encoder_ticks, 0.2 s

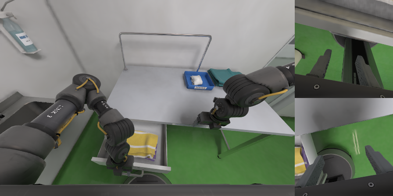R joints 124 38 -143 143 -52 -16 6, 382 -303 912, 17 -2 -99, -10 -100 0, 84. L joints 82 4 -119 141 -67 -15 37, 191 121 795, -28 3 -96, -10 -100 0, 50. Torso joints 706. Base. Head 0 47. Camera 130 0 1401, 68 0 -73, 0 -100 0
3458,2478,416,3678,1459,1868,2122,84,2978,2094,698,3652,1288,1878,2463,50,706,0,0,2048,2047,2584

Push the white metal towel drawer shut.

3457,2477,416,3677,1459,1867,2122,84,2925,2008,647,3647,1267,1772,2550,50,706,0,0,2048,2046,2584
